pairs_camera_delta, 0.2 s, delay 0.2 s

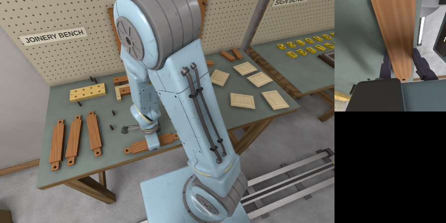R -69 113 684, 0 60 80, 31 76 -57, 41. Base. Camera 634, 0 -59 -80

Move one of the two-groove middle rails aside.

position x=+0 y=+0 z=+0 grip=+17
